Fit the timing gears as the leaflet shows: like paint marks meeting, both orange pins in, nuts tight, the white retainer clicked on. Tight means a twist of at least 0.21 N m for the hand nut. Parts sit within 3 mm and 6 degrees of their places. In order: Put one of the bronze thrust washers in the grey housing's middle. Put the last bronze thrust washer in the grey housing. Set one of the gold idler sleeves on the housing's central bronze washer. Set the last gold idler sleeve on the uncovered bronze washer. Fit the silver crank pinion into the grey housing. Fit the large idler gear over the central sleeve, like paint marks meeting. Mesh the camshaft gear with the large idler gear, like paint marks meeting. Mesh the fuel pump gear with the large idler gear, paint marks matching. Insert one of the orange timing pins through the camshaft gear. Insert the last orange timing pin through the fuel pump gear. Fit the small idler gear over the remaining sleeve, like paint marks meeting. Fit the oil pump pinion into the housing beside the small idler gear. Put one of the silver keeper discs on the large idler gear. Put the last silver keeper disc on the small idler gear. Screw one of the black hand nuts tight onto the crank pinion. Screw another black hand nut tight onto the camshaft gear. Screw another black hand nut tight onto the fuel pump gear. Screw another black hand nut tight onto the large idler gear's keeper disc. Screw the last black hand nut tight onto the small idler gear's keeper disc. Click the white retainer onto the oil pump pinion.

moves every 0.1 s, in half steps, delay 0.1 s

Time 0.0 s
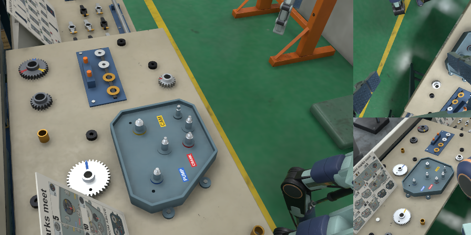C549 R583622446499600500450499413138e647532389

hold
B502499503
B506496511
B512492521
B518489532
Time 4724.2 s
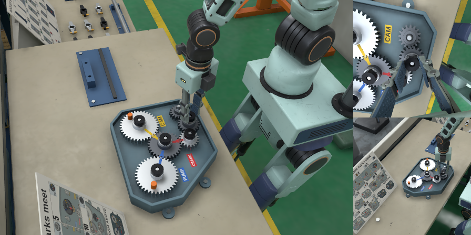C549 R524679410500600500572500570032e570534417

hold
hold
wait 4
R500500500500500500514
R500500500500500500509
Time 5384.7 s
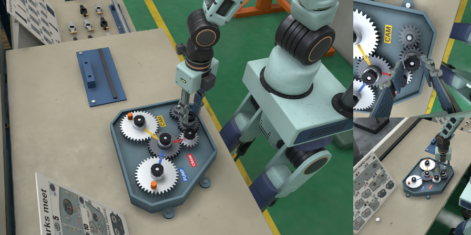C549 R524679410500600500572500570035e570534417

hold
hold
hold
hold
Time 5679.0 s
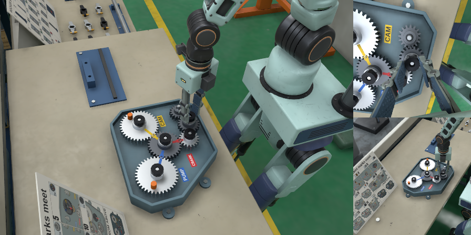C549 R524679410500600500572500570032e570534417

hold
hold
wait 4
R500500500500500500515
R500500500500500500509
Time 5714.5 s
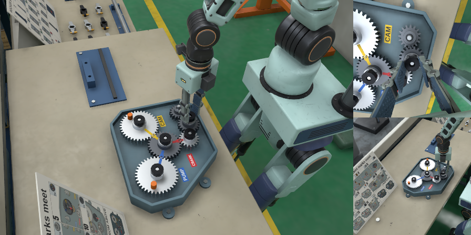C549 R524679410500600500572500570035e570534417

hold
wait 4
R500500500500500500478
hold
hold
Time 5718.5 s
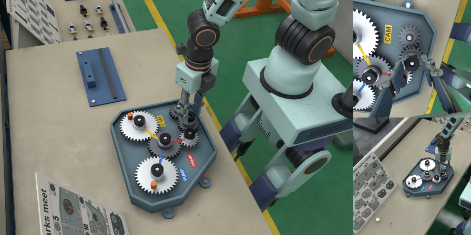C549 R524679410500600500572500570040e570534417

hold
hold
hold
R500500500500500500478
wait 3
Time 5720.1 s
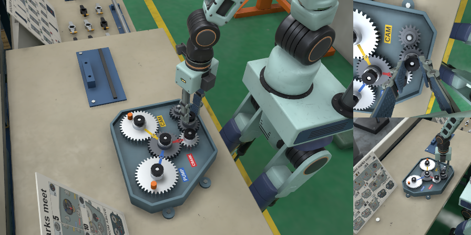C549 R524679410500600500572500570031e570534417

hold
hold
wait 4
R500500500500500500478
hold
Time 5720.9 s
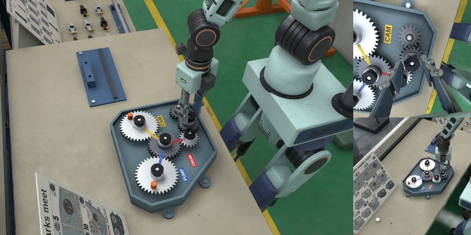C549 R524679410500600500572500570040e570534417

hold
hold
hold
hold
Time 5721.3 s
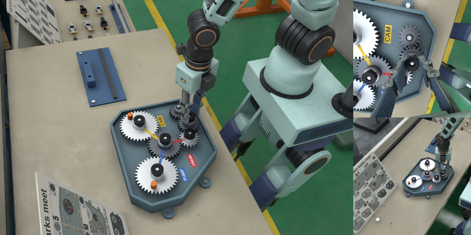C549 R524679410500600500572500570032e570534417

hold
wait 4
R500500500500500500514
R500500500500500500509
hold
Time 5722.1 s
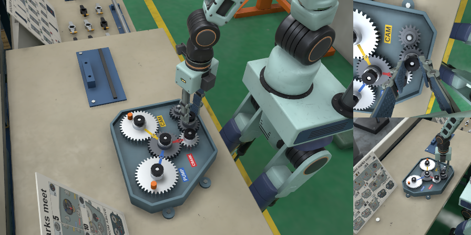C549 R524679410500600500572500570034e570534417

hold
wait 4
R500500500500500500478
hold
hold
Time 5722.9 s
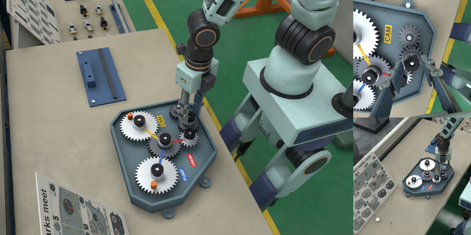C549 R524679410500600500572500570038e570534417

hold
hold
hold
hold
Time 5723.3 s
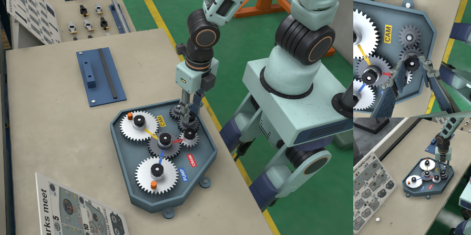C549 R524679410500600500572500570031e570534417

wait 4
R500500500500500500515
R500500500500500500509
hold
hold
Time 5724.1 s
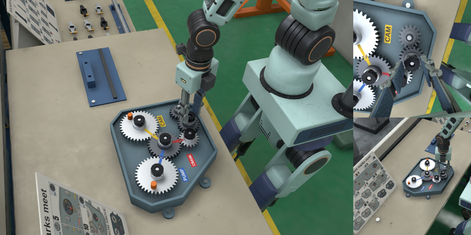C549 R524679410500600500572500570041e570534417

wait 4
R500500500500500500478
hold
hold
hold
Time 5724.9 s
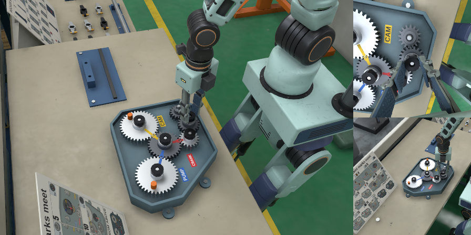C549 R524679410500600500572500570032e570534417

hold
hold
hold
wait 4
R500500500500500500514
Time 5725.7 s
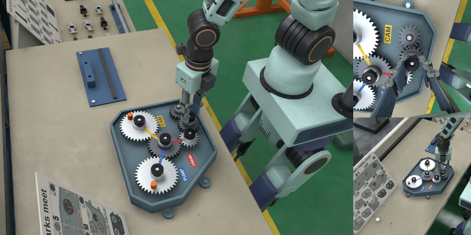C549 R524679410500600500572500570031e570534417

R500500500500500500509
hold
hold
hold
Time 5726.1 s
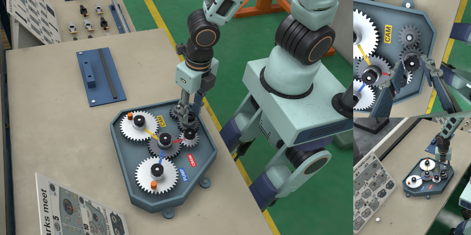C549 R524679410500600500572500570041e570534417

hold
hold
hold
R500500500500500500478
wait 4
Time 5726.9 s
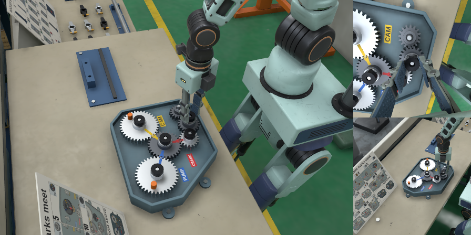C549 R524679410500600500572500570032e570534417

hold
hold
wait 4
R500500500500500500515
R500500500500500500509
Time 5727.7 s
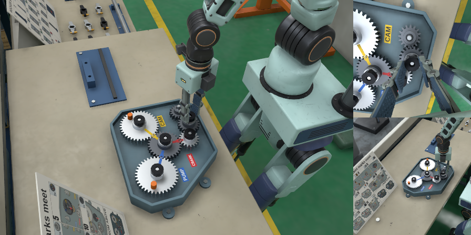C549 R524679410500600500572500570031e570534417

hold
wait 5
R500500500500500500478
hold
hold
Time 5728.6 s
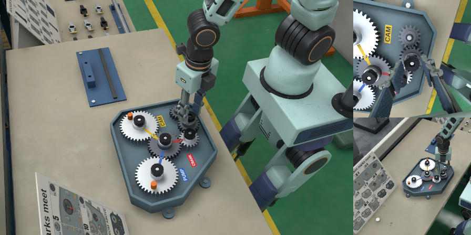C549 R524679410500600500572500570040e570534417

hold
hold
hold
hold
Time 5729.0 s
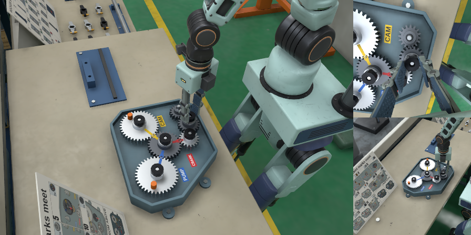C549 R524679410500600500572500570032e570534417

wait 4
R500500500500500500515
R500500500500500500509
hold
hold
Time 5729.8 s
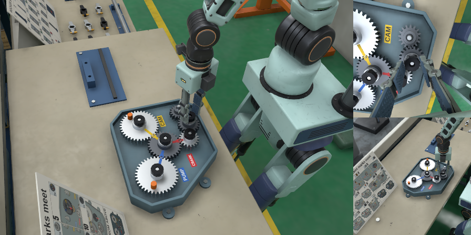C549 R524679410500600500572500570040e570534417

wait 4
R500500500500500500478
hold
hold
hold
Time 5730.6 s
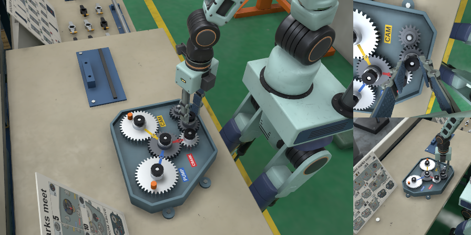C549 R524679410500600500572500570032e570534417

hold
hold
hold
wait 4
R500500500500500500514
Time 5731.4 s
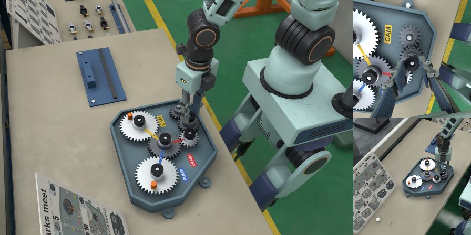C549 R524679410500600500572500570031e570534417

R500500500500500500509
hold
hold
hold
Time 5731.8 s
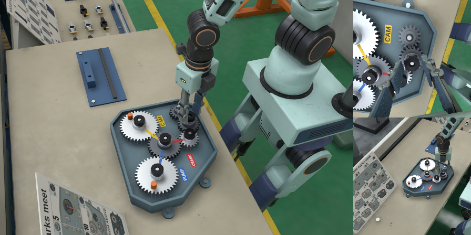C549 R524679410500600500572500570040e570534417

hold
hold
hold
R500500500500500500478
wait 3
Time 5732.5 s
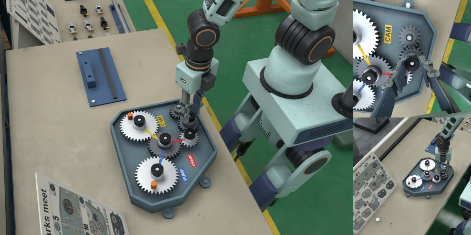C549 R524679410500600500572500570032e570534417

hold
hold
hold
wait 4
R500500500500500500515
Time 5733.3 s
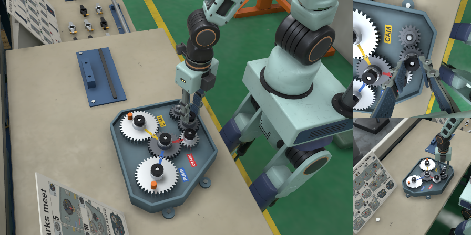C549 R524679410500600500572500570031e570534417

R500500500500500500509
hold
hold
hold
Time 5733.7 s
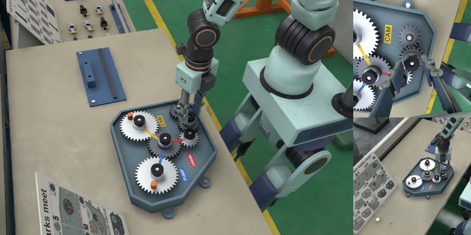C549 R524679410500600500572500570041e570534417

hold
hold
hold
R500500500500500500478
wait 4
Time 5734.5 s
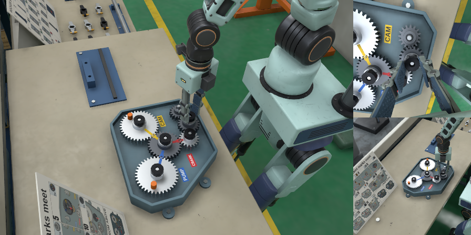C549 R524679410500600500572500570032e570534417

hold
hold
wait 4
R500500500500500500515
R500500500500500500509
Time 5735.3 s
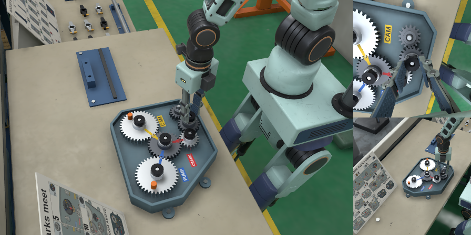C549 R524679410500600500572500570031e570534417

hold
hold
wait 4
R500500500500500500478
hold
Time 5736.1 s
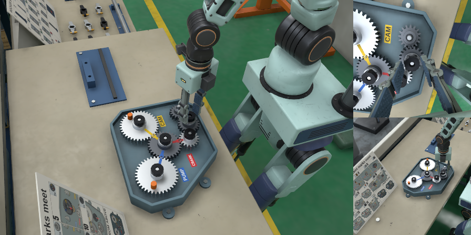C549 R524679410500600500572500570040e570534417

hold
hold
hold
hold
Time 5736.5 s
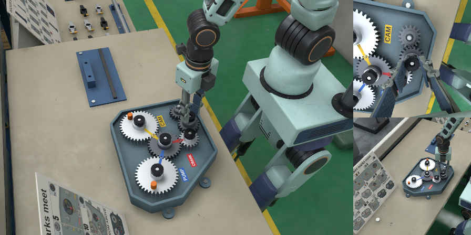C549 R524679410500600500572500570032e570534417

hold
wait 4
R500500500500500500514
R500500500500500500509
hold
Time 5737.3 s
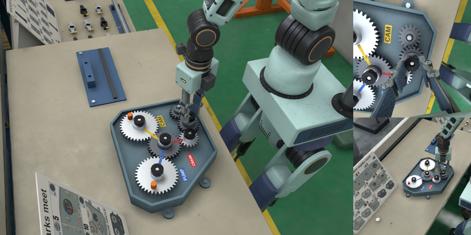C549 R524679410500600500572500570032e570534417

hold
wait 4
R500500500500500500478
hold
hold
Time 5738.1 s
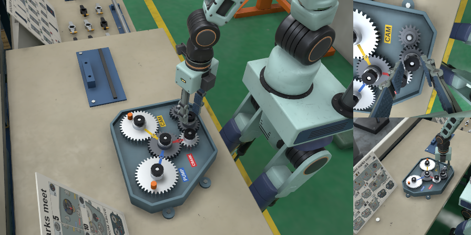C549 R524679410500600500572500570038e570534417

hold
hold
hold
hold
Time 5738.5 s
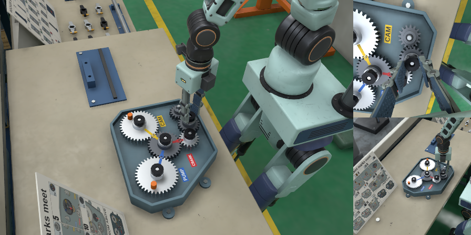C549 R524679410500600500572500570031e570534417

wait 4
R500500500500500500515
R500500500500500500509
hold
hold
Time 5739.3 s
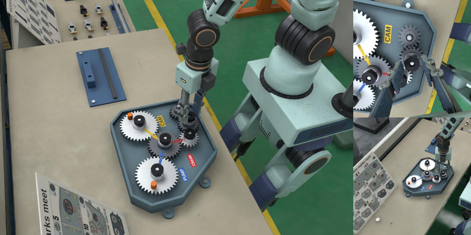C549 R524679410500600500572500570040e570534417

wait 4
R500500500500500500478
hold
hold
hold
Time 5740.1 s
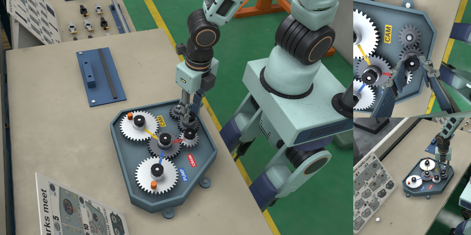C549 R524679410500600500572500570032e570534417

hold
hold
hold
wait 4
R500500500500500500515
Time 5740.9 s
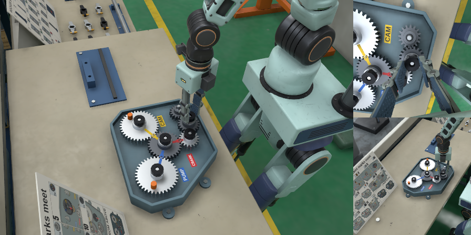C549 R524679410500600500572500570031e570534417

R500500500500500500509
hold
hold
hold
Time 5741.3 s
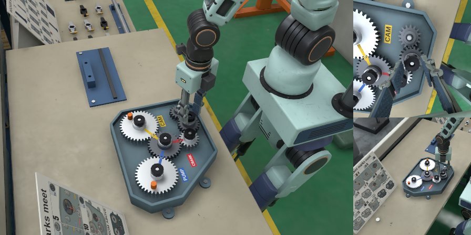C549 R524679410500600500572500570041e570534417

hold
hold
hold
R500500500500500500478
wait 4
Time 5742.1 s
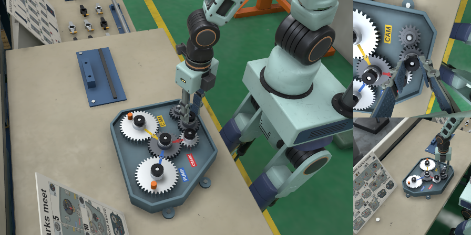C549 R524679410500600500572500570032e570534417

hold
hold
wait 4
R500500500500500500514
R500500500500500500509
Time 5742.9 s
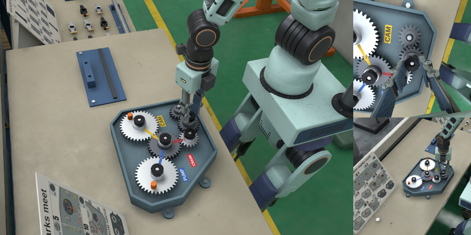C549 R524679410500600500572500570031e570534417

hold
hold
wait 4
R500500500500500500478
hold
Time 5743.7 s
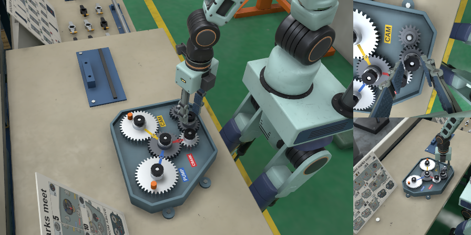C549 R524679410500600500572500570041e570534417

hold
hold
hold
hold
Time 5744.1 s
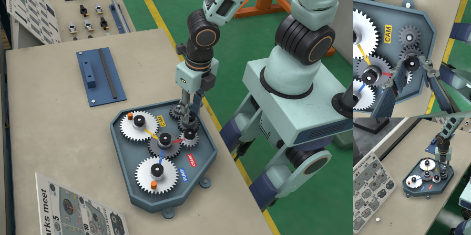C549 R524679410500600500572500570032e570534417

hold
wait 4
R500500500500500500515
R500500500500500500509
hold
